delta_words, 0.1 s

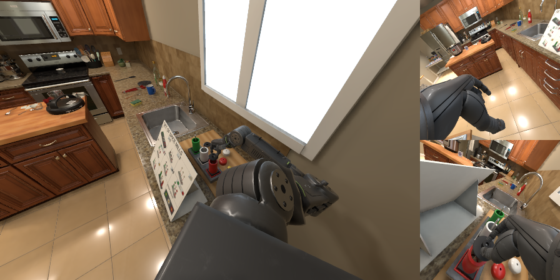R 20 526 480, -22 97 -14, -57 -1 82, 5, tips 13 27 104, 13 52 105, 5 38 53, -9 36 47, -18 35 43. L -486 366 -239, 18 97 18, 71 0 -71, 37, tips 12 -5 104, 13 -73 106, 5 -37 62, -9 -34 55, -18 -33 50. Base. Head -65 42. Camera 1619, 0 66 75, 100 0 0

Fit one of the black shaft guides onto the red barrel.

R left 1 down 7 away 1 close 5t500512496i502488496m500500500r500500500l500500500 L right 0 open 1t500501500i500499500m499501500r500500500l500500500 B500500500
